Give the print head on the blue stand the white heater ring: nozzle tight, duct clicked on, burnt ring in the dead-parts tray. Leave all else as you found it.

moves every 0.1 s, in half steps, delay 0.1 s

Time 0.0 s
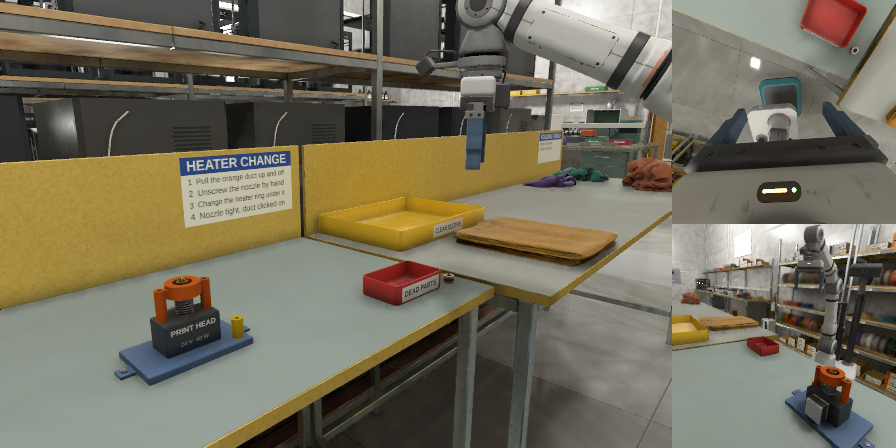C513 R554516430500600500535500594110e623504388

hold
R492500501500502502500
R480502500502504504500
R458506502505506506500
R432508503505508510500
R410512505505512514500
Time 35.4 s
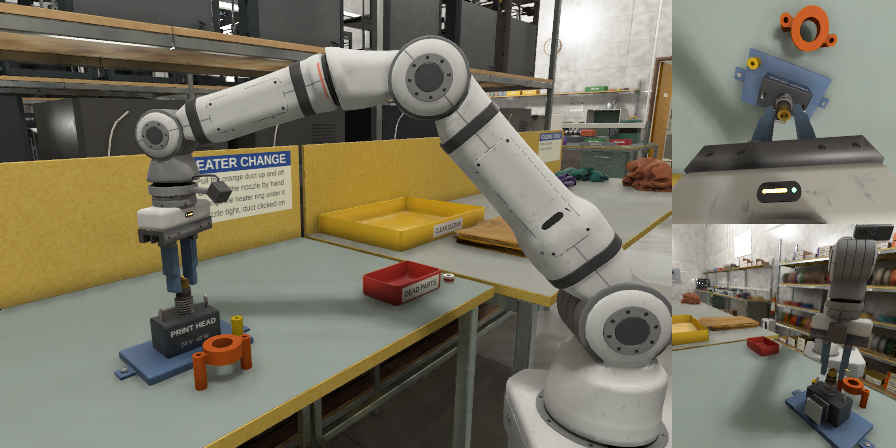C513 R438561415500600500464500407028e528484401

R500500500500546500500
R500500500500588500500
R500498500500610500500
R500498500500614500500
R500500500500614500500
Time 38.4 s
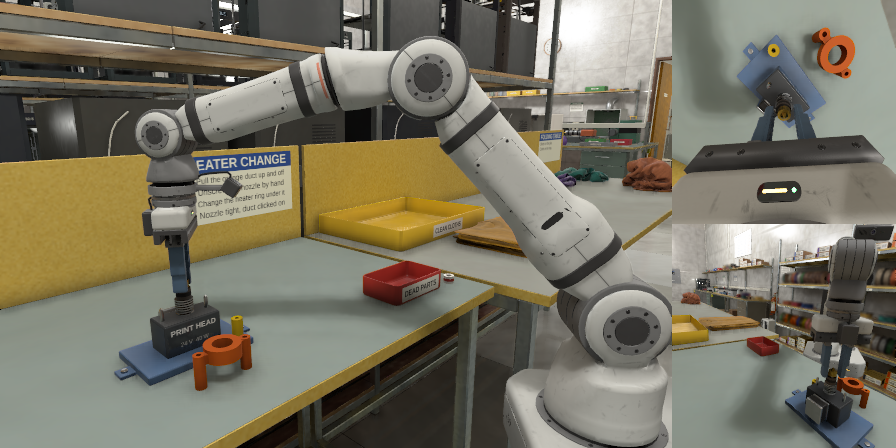C513 R438561415501600500517500401028e528485401

R502496500500504500500
hold
R500498500500500500472
hold
hold
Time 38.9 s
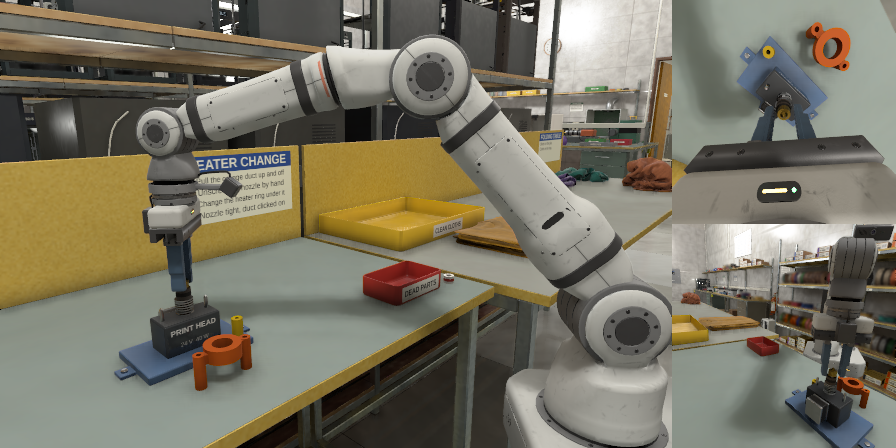C513 R438560415500600500505500400028e529484401

R500500500
hold
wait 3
R500500500500456500500
R500500500500412500500
R500500500500394500500
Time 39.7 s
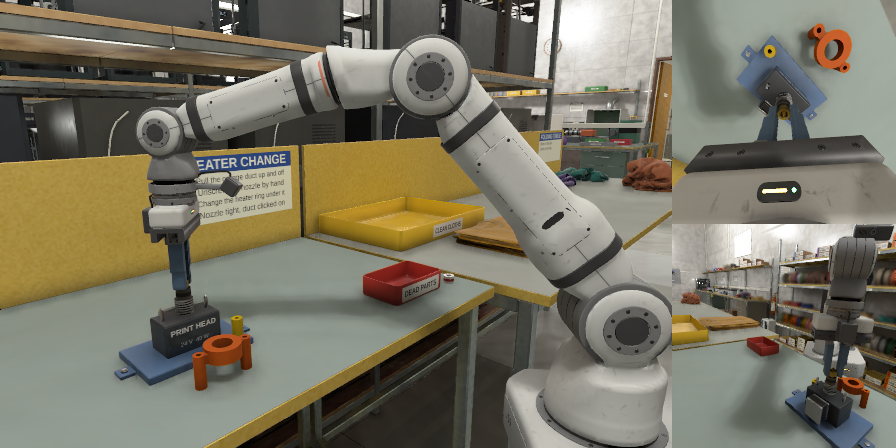C513 R438560415500600500517500401017e529484401

R502500500500392500500
R502500500500392500500
R500500500500392500500
R500500500500392500500
R500500500500392500500
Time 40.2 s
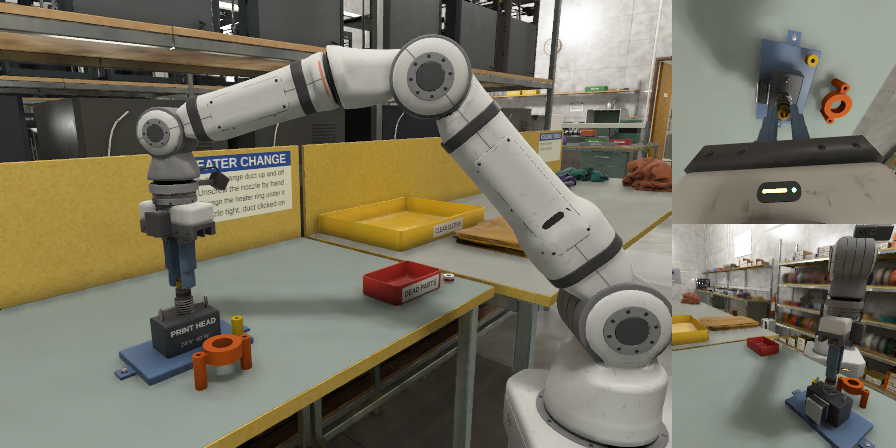C513 R438560415500600500592500460017e529484401

R500500500502392500500
R500500500502392500500
R500500500500392500500
R500500500500394500500
R500500500500394500500
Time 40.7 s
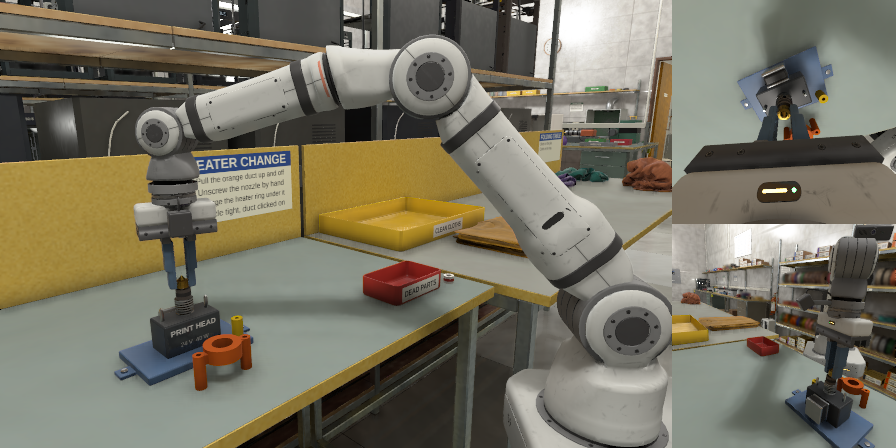C513 R438560415500600500589500546017e529484401

R500500500500392500500
R500500500500392500500
R500500500500392500500
R500500500500392500500
R500500500500392500500
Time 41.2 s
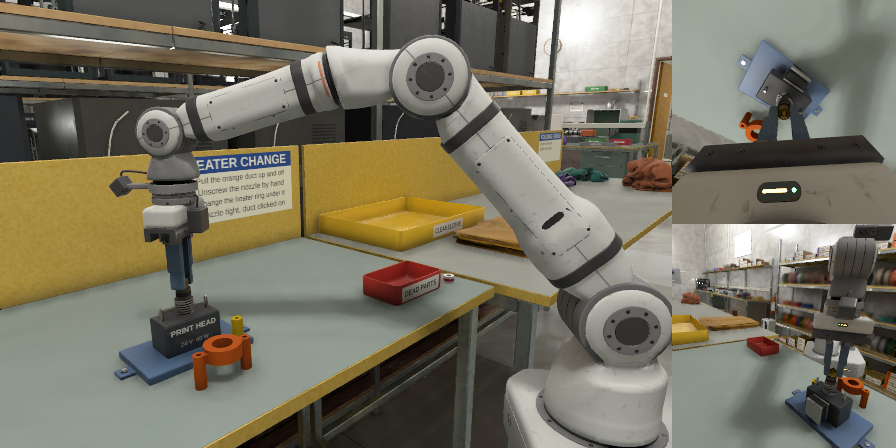C513 R438560415500600500501500600017e529484401

R500500500500392500500
R500500500500392500500
R500500500500394502500
R500500500500394502500
R500500500500392500500
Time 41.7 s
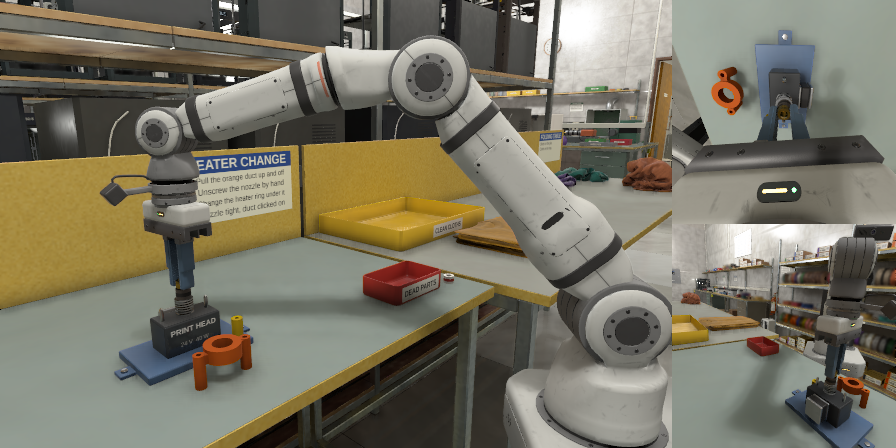C513 R438560415500600500417500556017e529484401

R500500500502398500500
R500496500500436500500
R502494500500476500500
hold
hold
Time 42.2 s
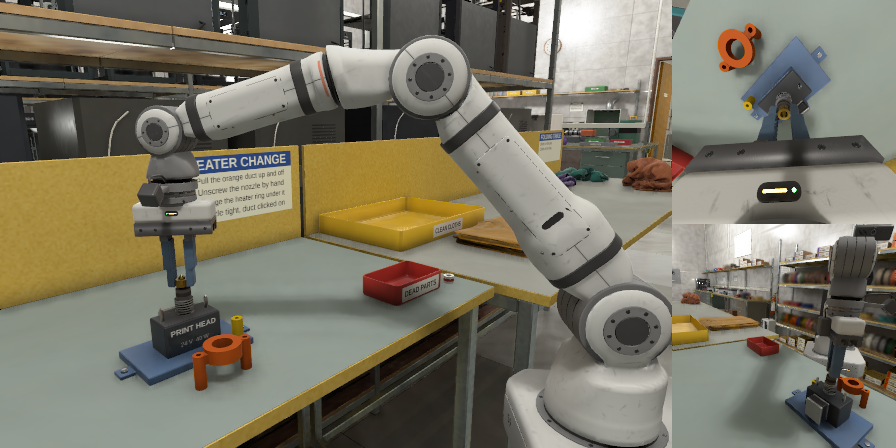C513 R438559415500600500400500491017e529484401

R500498500
hold
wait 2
R500490500
R500480500
R502470500
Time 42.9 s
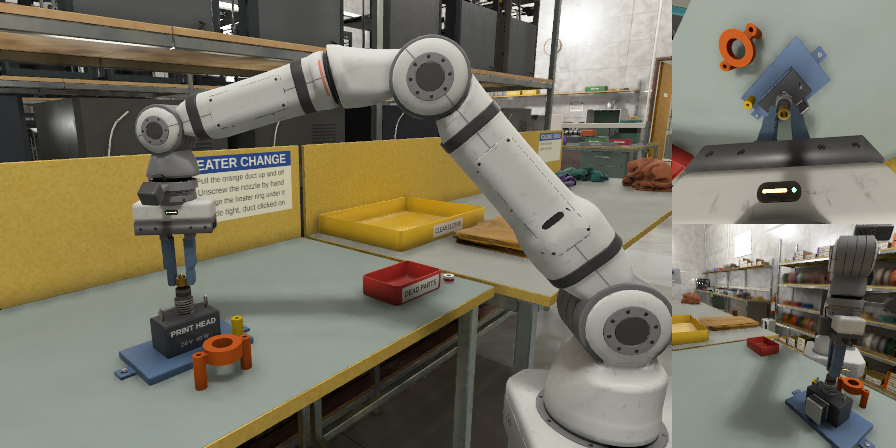C513 R438559415500600500400500491017e529484401

R504464500500504500500
R512464503500514500500
R529470509500528500500
R556482517500540500500
R575494523500548500500
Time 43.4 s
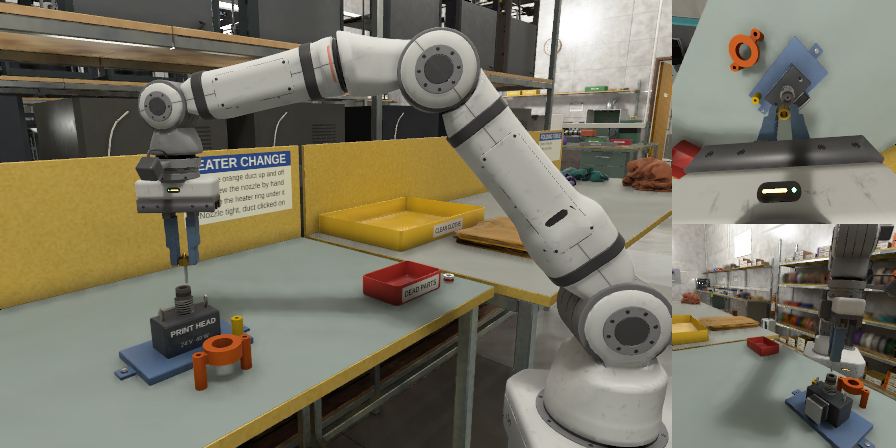C513 R441550416500600500400500501017e532481401

R575514523500550500500
R558534518500548500500
R533558511500536498500
R515572505500522498500
R502564502500510500500
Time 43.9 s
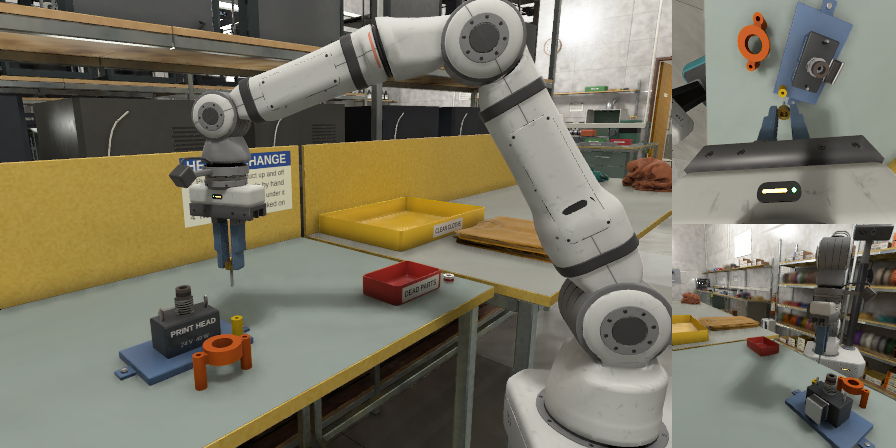C513 R456556421500600500409500542017e545474402

R500546500500504500500
R502526500
R500516500
R500510500
R500510500
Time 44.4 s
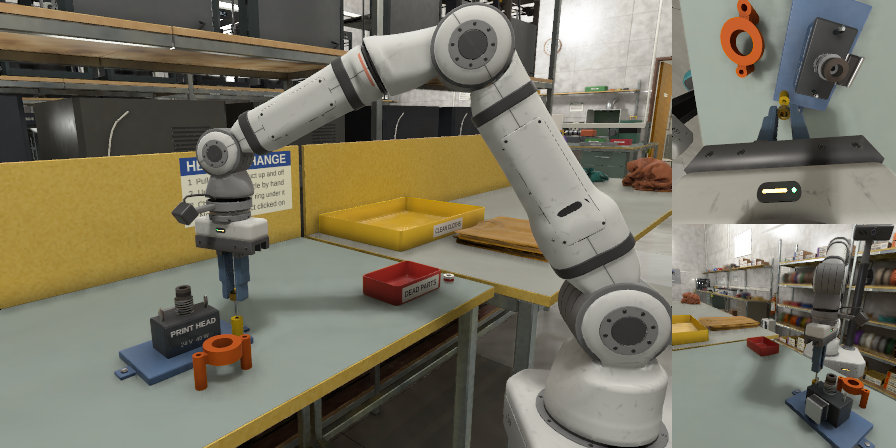C513 R457568421500600500411500546017e542475402

hold
hold
hold
R500508500
R500516500
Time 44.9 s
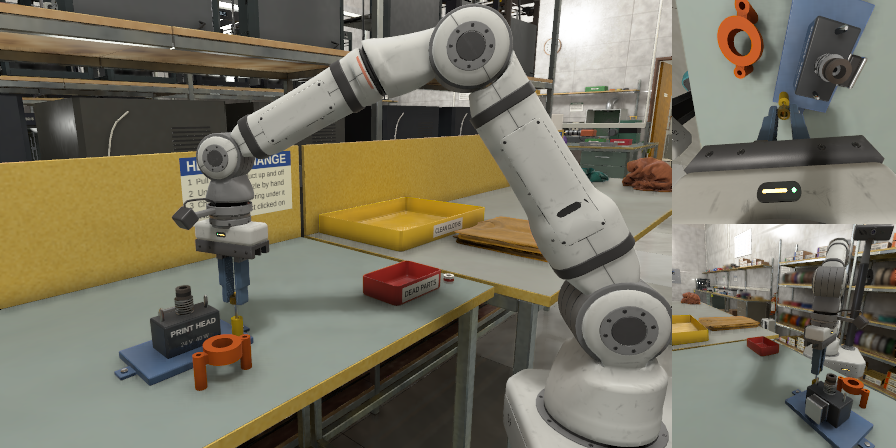C513 R457569421500600500411500546017e542476402

R500524500
R500528500
R500524500
R500516500500500500513
hold
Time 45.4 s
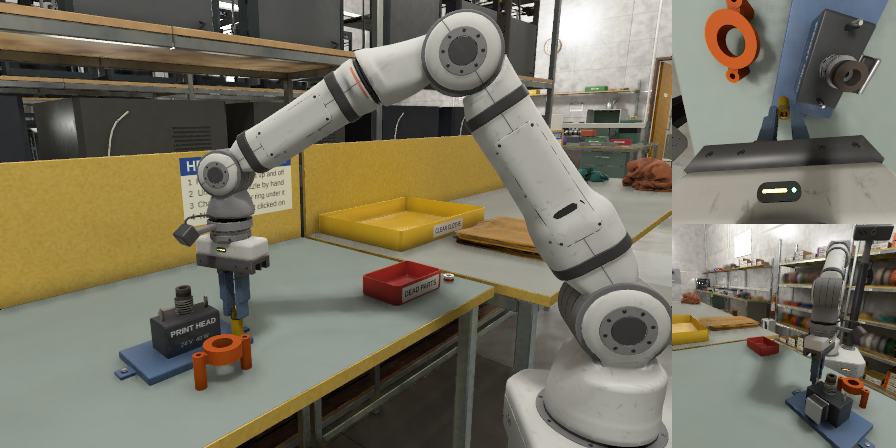C513 R457575421500600500411500546017e539477403

hold
hold
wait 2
R500490500
R500476500500500500505
R502452500
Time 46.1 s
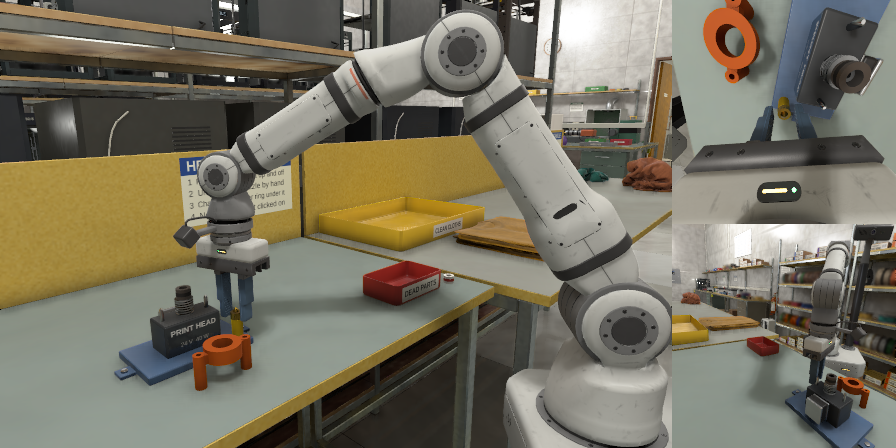C513 R457576421500600500411500546030e539477403

R500432498
R489426495
R473434493
R448458485500500500500
R430482479
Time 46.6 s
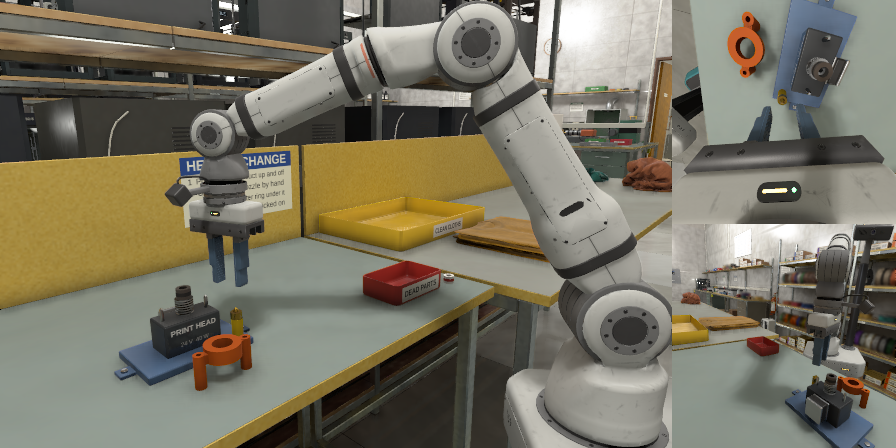C513 R455561420500600500411500546035e542475402

R427498477
R438508480
R463522488
R483534496
R496532500
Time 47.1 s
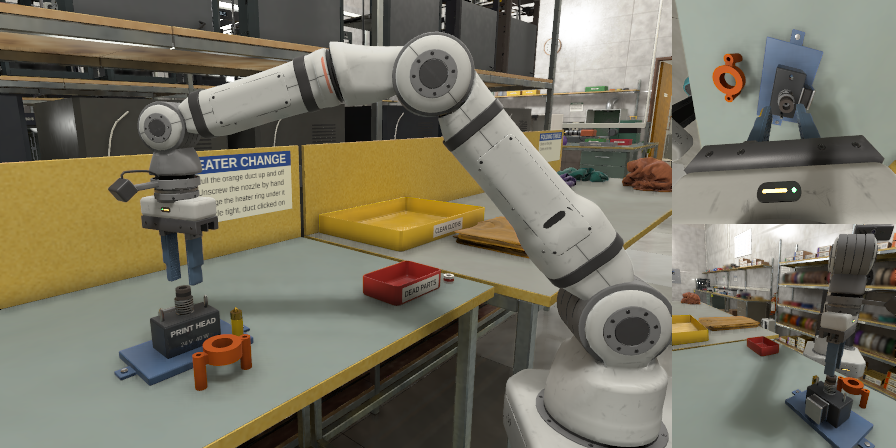C513 R439558415500600500411500546035e529484401

R500522500
hold
R500504500
R500500500
R500500500500500500484
hold
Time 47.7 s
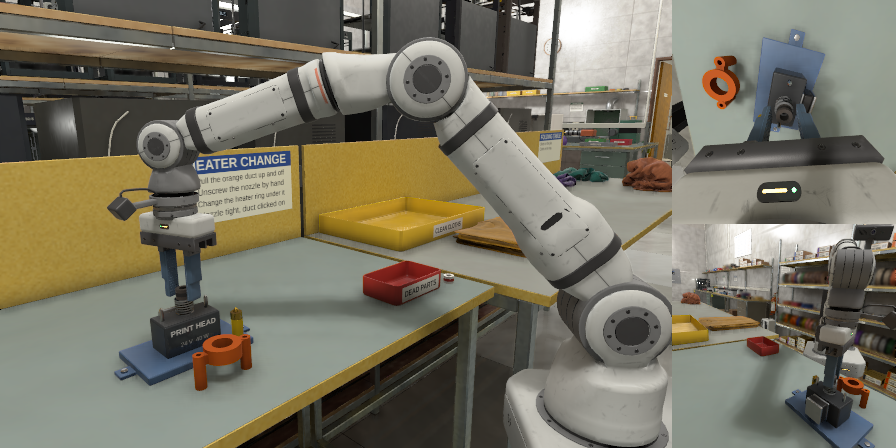C513 R438564415500600500411500546035e528485401

hold
hold
hold
hold
R500496500
R502490500
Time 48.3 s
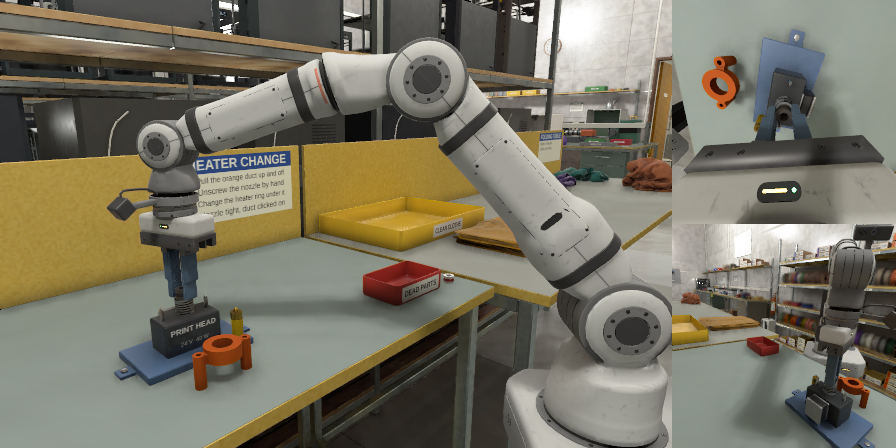C513 R438564415500600500411500546020e528485401

R502484500
R500480500
R500484500
R500492500
hold
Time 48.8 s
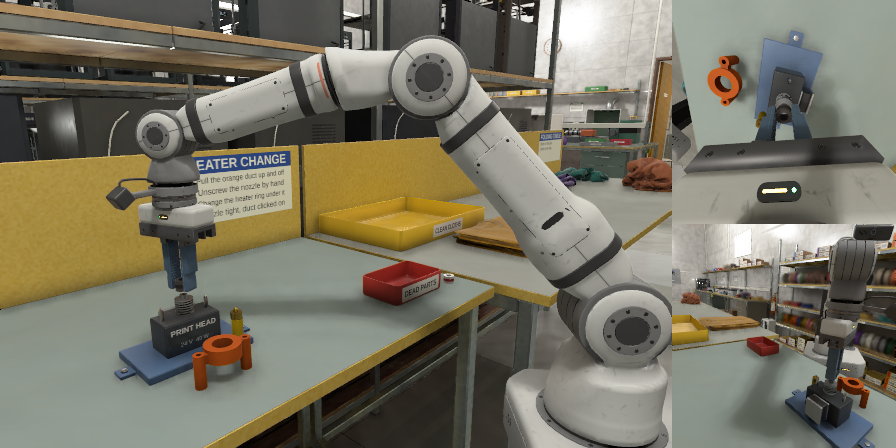C513 R438561415500600500411500546020e528484401

hold
hold
R511498507
R524498516
R545496530500504500500
R565498544500510500500
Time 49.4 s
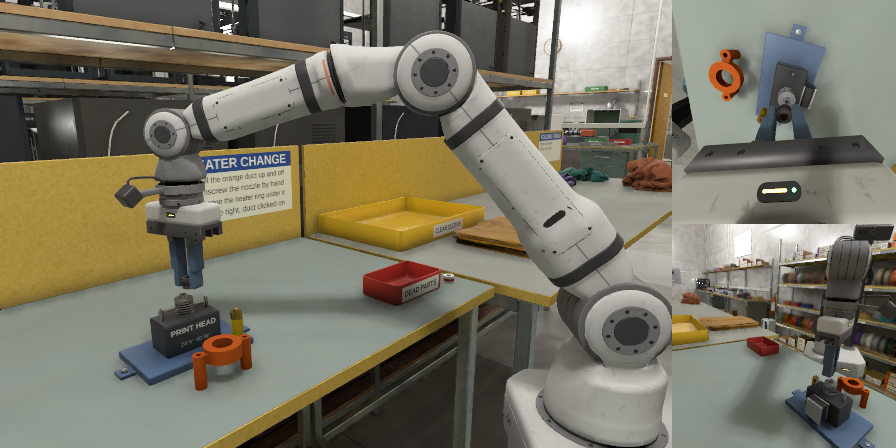C513 R441560417500600500411500546020e530483402

R580496552500522500500
R586496558500532500500
R588496560500544500500
R588496560500554500500
R588496560500564500500
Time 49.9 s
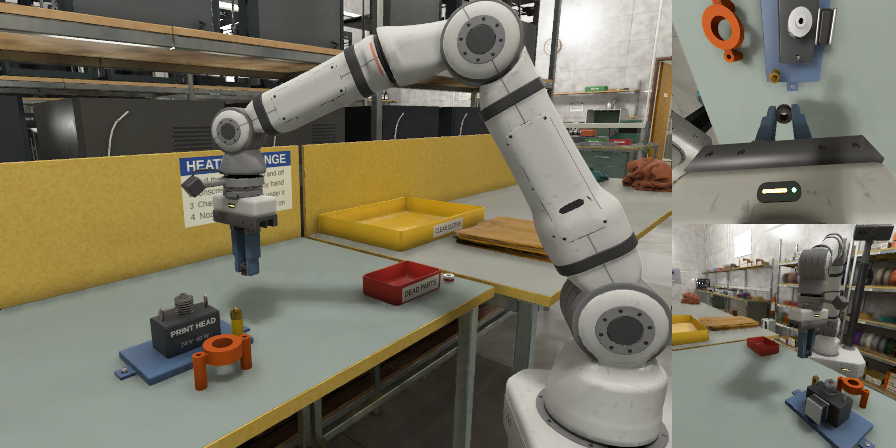C513 R463560432499600500428500569020e546473405

R588496560500568498500
R586500560500572498500
R586504560500576498500
R586508560500578498500
R586512560502578500500
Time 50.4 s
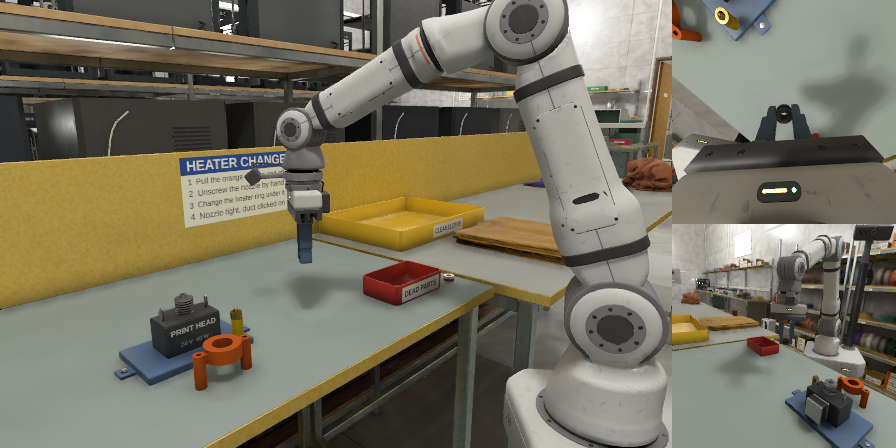C513 R484560446500600499479501598020e562467407

R586516560502576500500
R586520558500572498500
R584526558500564498500
R584528558500558500500
R584528556500550500500
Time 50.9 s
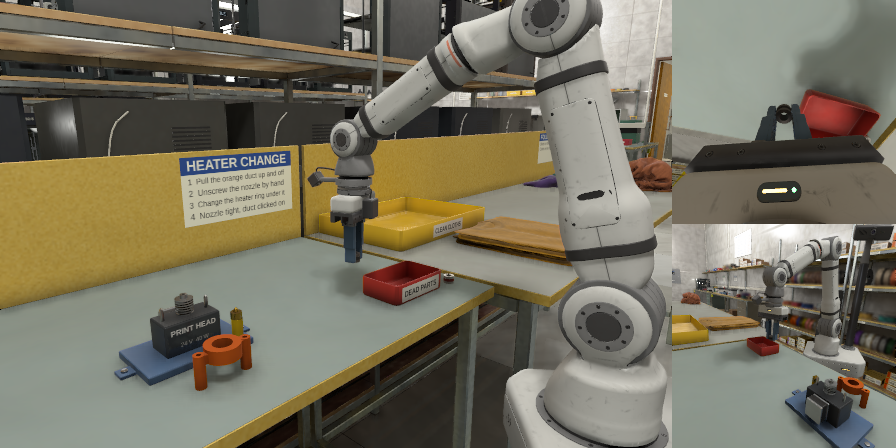C513 R509565463500600500549500587020e572465408

R584528556500540498500
R578526555502526498500
R569524547502514500500
R550516533
R530510521
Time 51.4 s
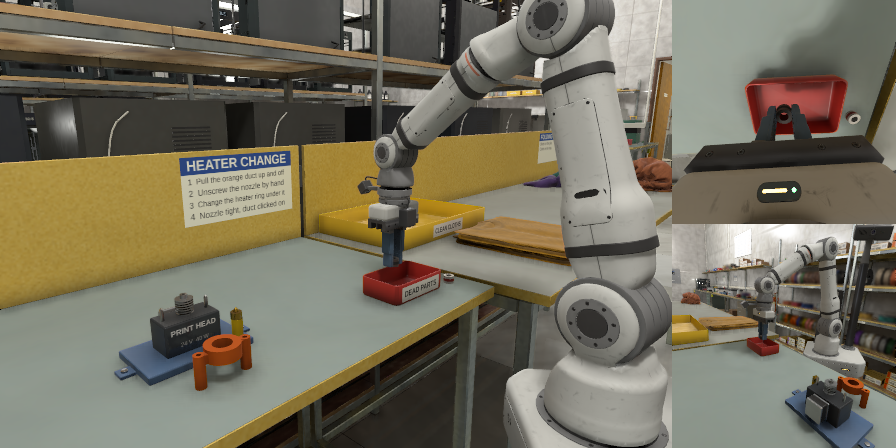C513 R529572477499600500571501570020e576465412

R513506511
hold
R500500500500500498500
hold
hold
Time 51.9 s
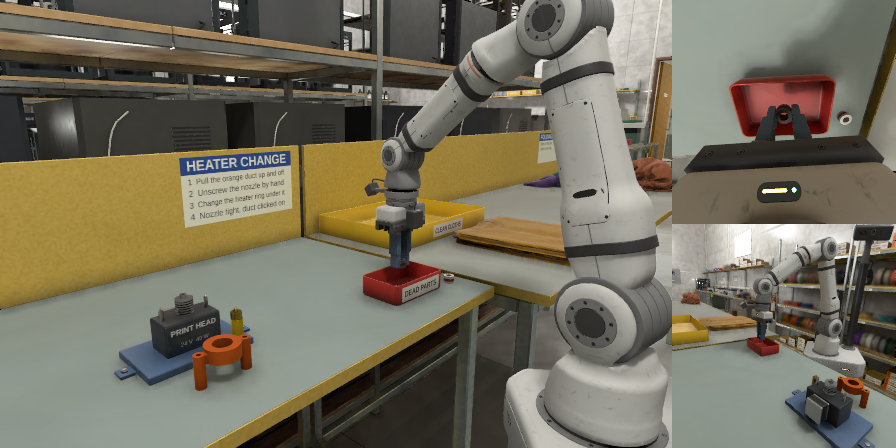C513 R532573479500600500571500570020e577465413

R501506494
R501516490
R501532490
R501546494
R502546496
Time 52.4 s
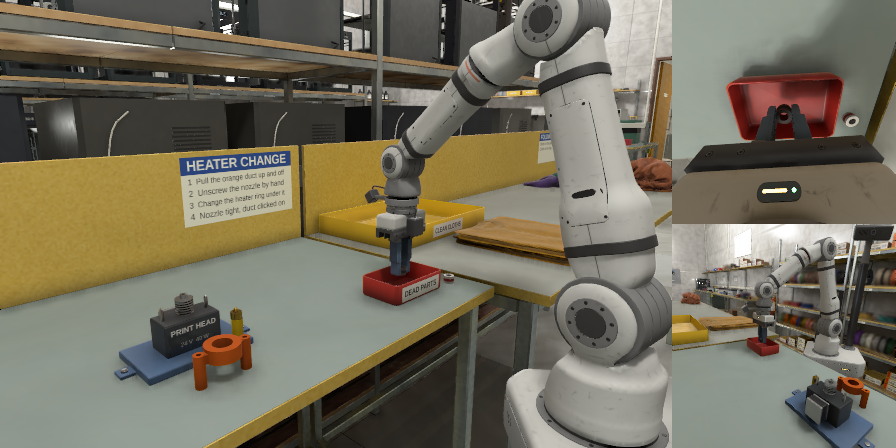C513 R532578477500600500571500570020e576465414

R500538498
R500526498
R500514500500500500511
R500506500
hold
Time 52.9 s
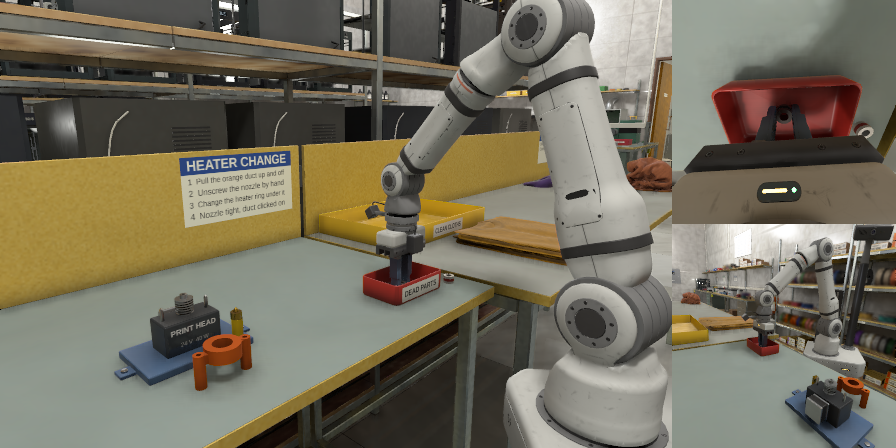C513 R532586477500600500571500570021e573467418

hold
hold
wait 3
R502488500
R504472502500500500510
R515450507
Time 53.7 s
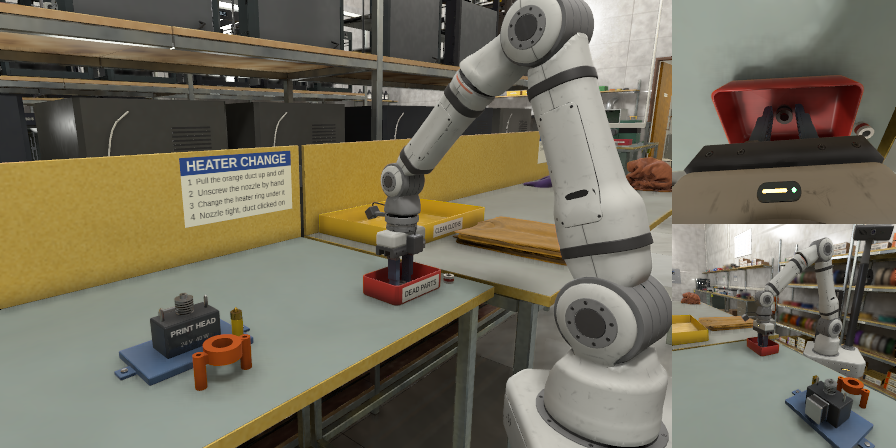C513 R532586477500600500571500570031e573467418

R530440515500496500500
R557454527500484500500
R578476538500468500500
R589498543500454500500
R587512544500442500500
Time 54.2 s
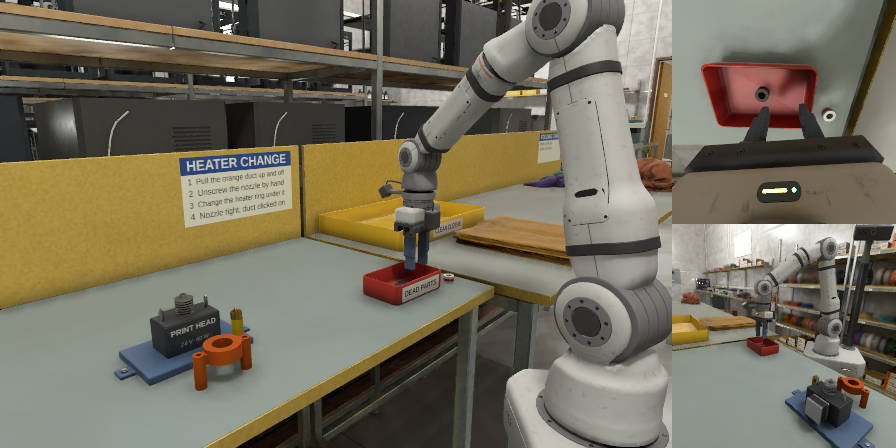C513 R544574482500600500562500578041e580464413

R572518535502438500500
R553516527502442498500
R534510515502454498500
R517508508500466498500
R508508503500482498500
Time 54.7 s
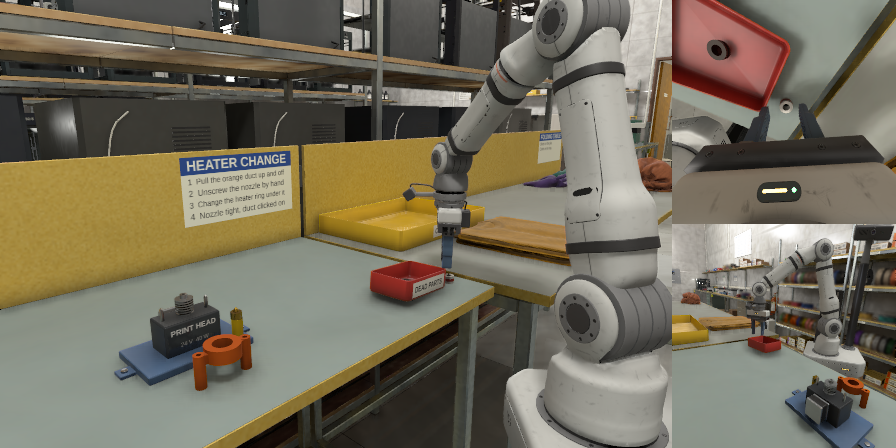C513 R560577490499600500520500598041e584465417

hold
hold
hold
hold
hold
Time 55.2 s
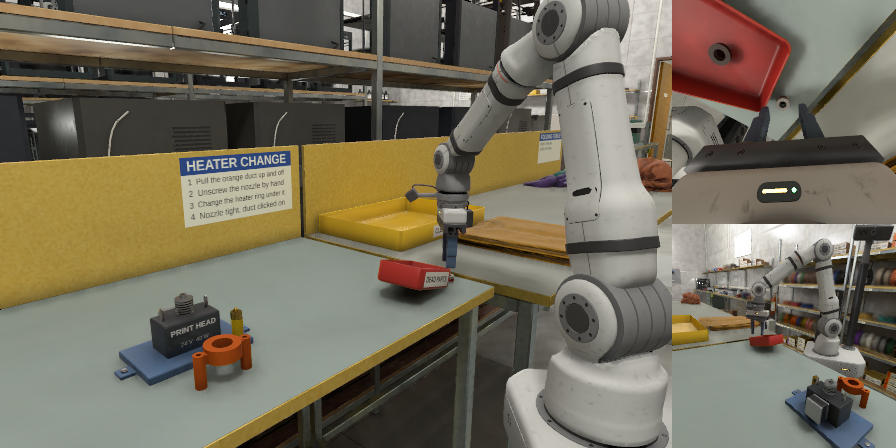C513 R561577491500600500509500600041e584465417

hold
hold
hold
hold
hold
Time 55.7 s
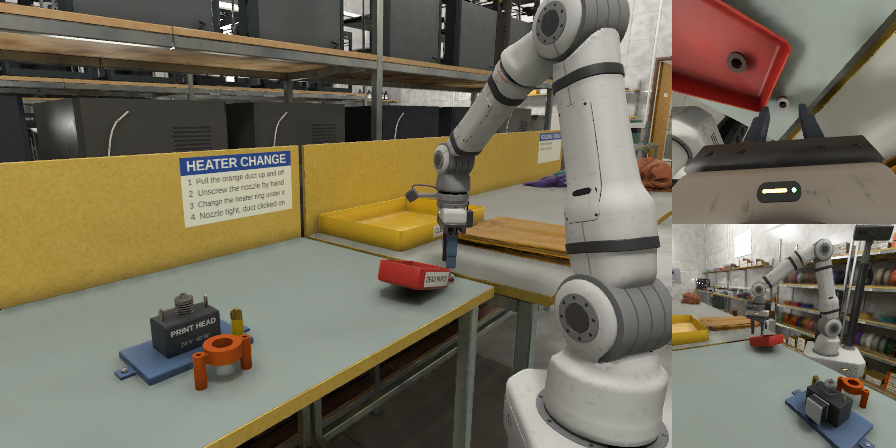C513 R561577491500600500509500600041e584465417

hold
hold
R500516498
R500526496
R499544494
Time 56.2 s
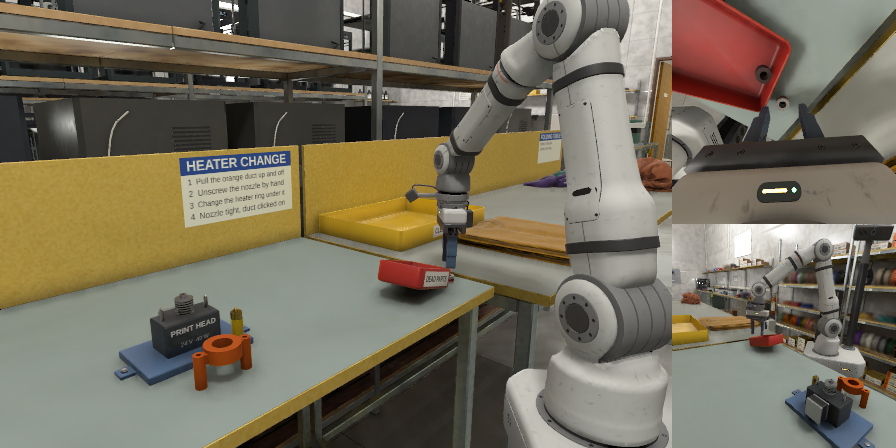C513 R562577491500600500509500600041e584465417

R497558494
R497564492
R494542499
R500510498
hold
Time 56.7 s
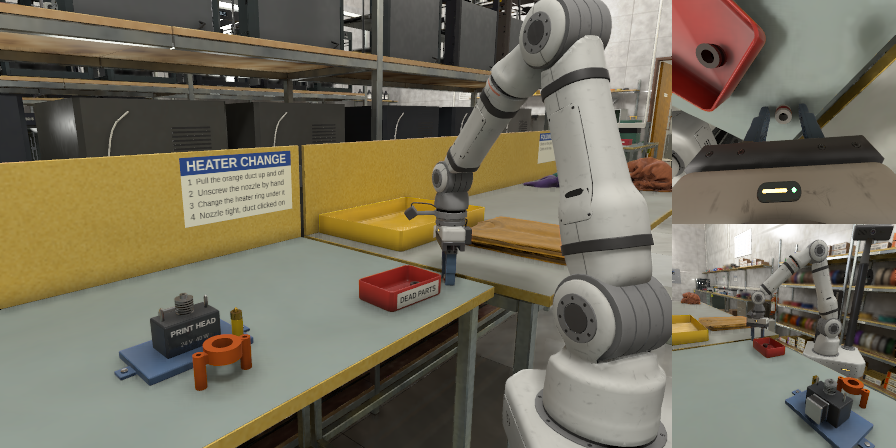C513 R561587490500600499509501600041e582467423

hold
R498500502500500500478
R500500500
hold
hold
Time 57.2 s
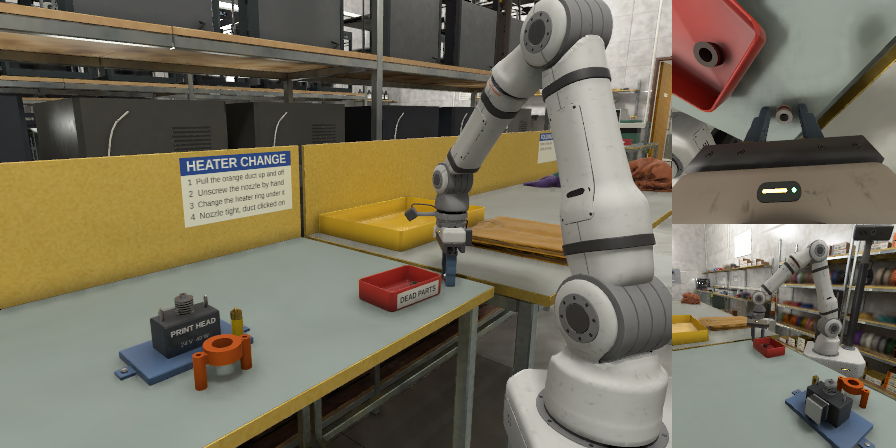C513 R561587490500600500509500600036e582467423

hold
hold
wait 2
R500486500
R500470500
R498444498
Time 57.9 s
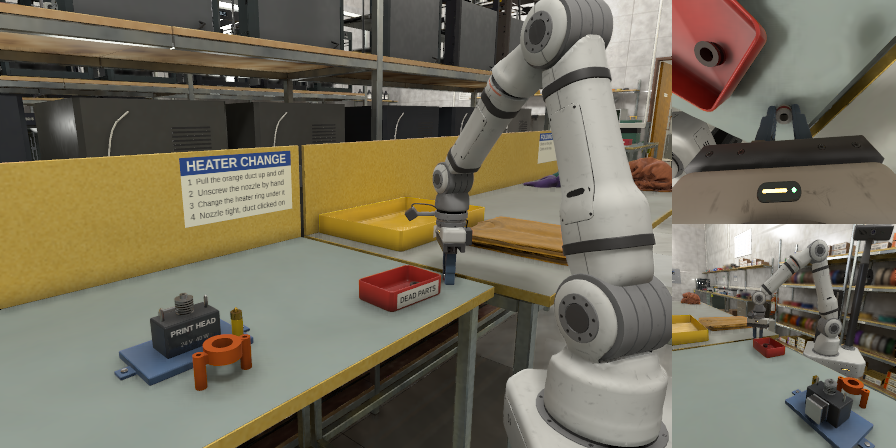C513 R562586490500600500509500600021e582467422

R491428495
R470434483
R448456467500502500500
R425474455500504500500
R412482446500506500500
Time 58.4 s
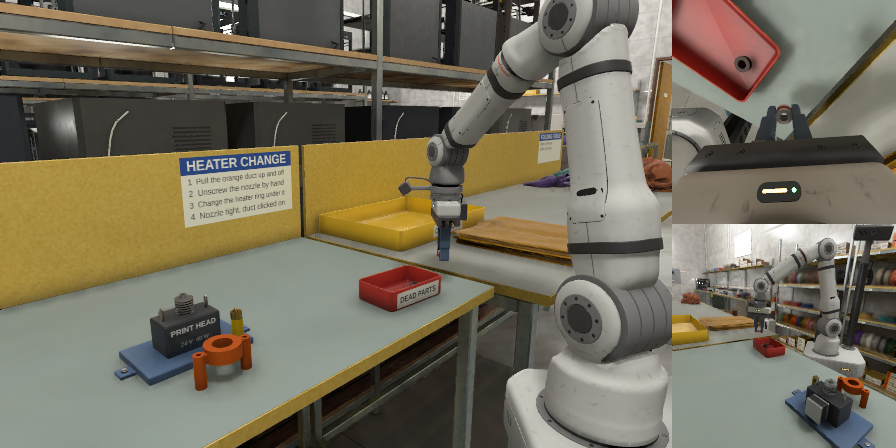C513 R557572488500600500509500600021e584464412

R406486443500510502500
R406488441498514502500
R406488441498516500500
R406486443500516500500
R406488443500518502500
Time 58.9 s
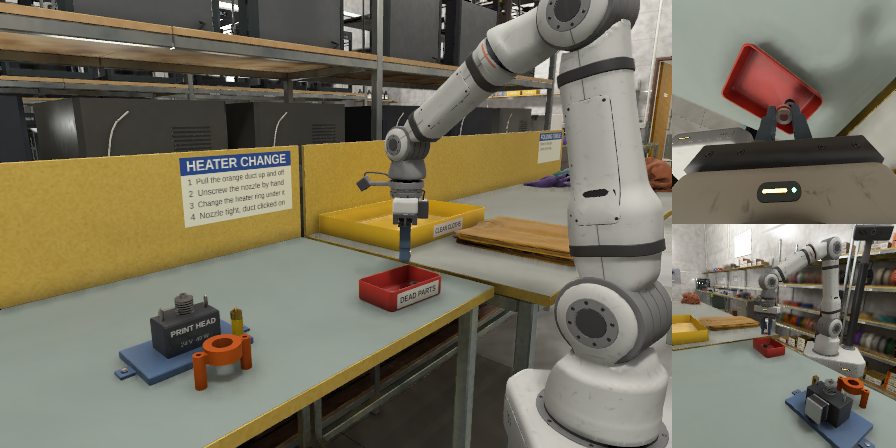C513 R531567472501600500520500598021e580463407

R406488443498520502500
R406488443498522502500
R404488443498522500500
R406486441498524500500
R404486443500524502500
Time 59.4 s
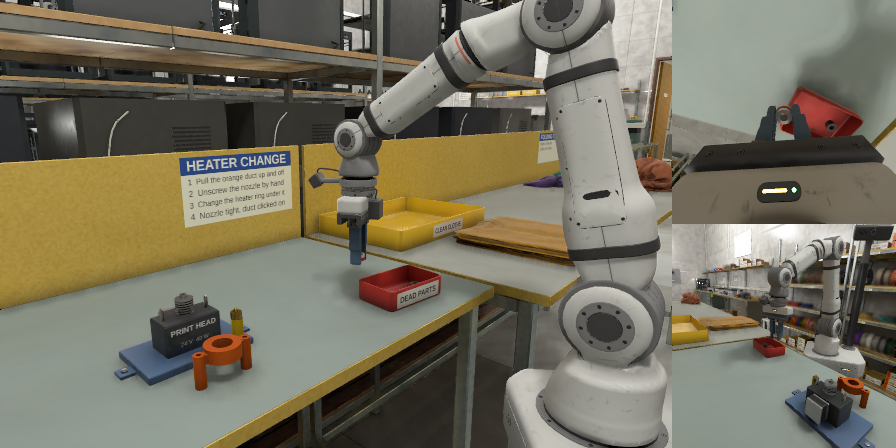C513 R509564458500600500535500594021e573464406

R406488443500522502500
R406488443498522502500
R406488443498522500500
R406486443500520500500
R406488443500520502500
